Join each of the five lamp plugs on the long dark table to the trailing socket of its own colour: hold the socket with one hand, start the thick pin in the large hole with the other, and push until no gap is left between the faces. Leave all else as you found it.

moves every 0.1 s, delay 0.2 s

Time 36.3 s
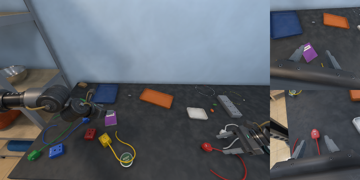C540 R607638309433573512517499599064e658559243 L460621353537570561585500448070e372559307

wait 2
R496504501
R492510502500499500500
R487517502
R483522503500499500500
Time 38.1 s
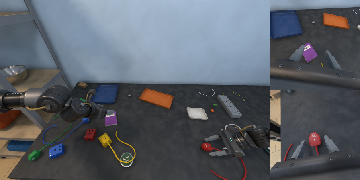C540 R597650311432573511515500599056e657563252 L460621353537570561585500448070e372559307

hold
hold
hold
R500492499 L503501497499504500511
R500481499 L506502494498510501500
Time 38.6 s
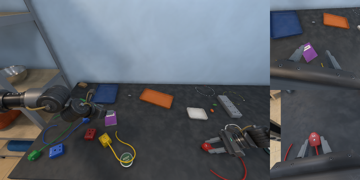C540 R597650311432573511515500599037e657563252 L460621353537570561585500448070e372559307

R499464498 L510504489497517501500
R496450496 L514505485496523501500
R493442494500499500500 L516506483495527500500
R488441493500497499500 L517506482495529499500
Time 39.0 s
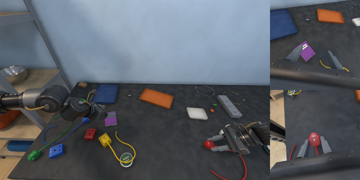C540 R597640311433573511516499599037e657561248 L463622350546572552576499435081e370560306

R475452494501493497500 L517506483496529498500e500502500
R460465495501488495500 L517506483498529497500e503501503
R446477497502483493500 L516506483498529496500
R438485499503479493500e484489562 L516506483498528494500
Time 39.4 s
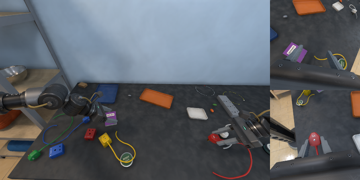C540 R589619309434575508510497599037e658555244 L470624343562574526544494410081e369562305

R433489499503477493500e475487573 L515506482499528493500
R434489499502477493500e465485577 L515505482500528492500
R434489498502477494500e457485576 L515505481500528490500
R434488499502477495500e447482574 L515503482500527489500
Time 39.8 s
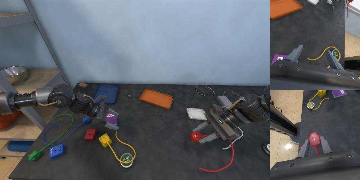C540 R565613308442581493480495598037e652552266 L477628335573569498505491401081e372563307

R434489498501477495500 L515504481500526488500
R434488498500477496500 L514504482500525487500
R434488498500476497500 L513504483500523487500
R436488499499476498500 L510502487500519488500
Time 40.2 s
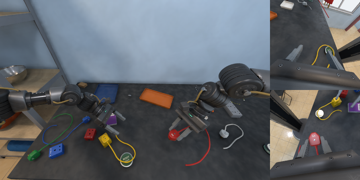C540 R538608307454586477450496586037e632545297 L483628328576557469467493406081e379567312

R437488498499477499500e421482536 L507501491500512492500
R441489498498479499500 L503500495500506496500
R455491498499484499500 L501500497
R471494499499490500500
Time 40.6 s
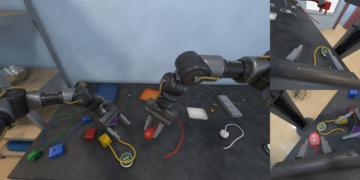C540 R512603307467587463424499565037e600538316 L487629323575546452446500416081e387570317

R487497499500495501500
hold
R501500500
hold
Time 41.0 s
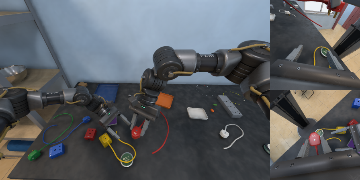C540 R502601307472586458416500555037e583534321 L487629323574546451445500417081e388570317

hold
hold
hold
hold
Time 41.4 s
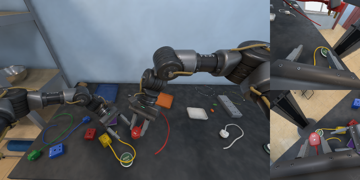C540 R502601307472586458416500555037e583534321 L487629323574546451445500416081e388570317

hold
hold
hold
hold
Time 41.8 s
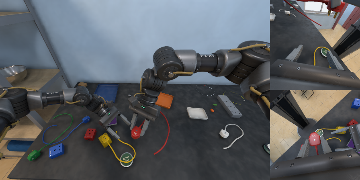C540 R502601307472586458416500555037e583534321 L487629323574546451445500416081e388570317

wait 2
B500500501
B498500510
B494500527
B490500544
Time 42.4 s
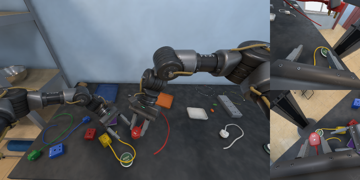C540 R502601307472586458416500555037e583534321 L487629323574546451445500416081e388570317

R497499498 L497499498 B488499552
R497499498 B488499550
B491500537
B496500518
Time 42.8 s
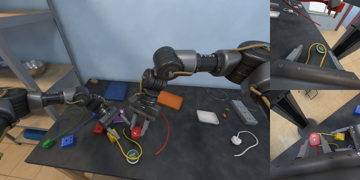C540 R502601307472586458416500555037e583534321 L487629323574546451445500416081e388570317

B504500510
R504501502 L503501502499500500500 B516500520
R500501502 B529501538
B539502553
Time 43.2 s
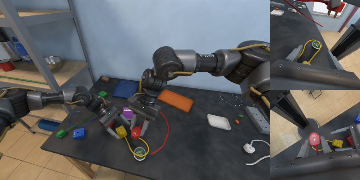C540 R501601307472586458416500555037e582534322 L486629323574546451445500416081e387570318

R495501504 B545503561
L497500501 B548503564
B548503562
B542502555
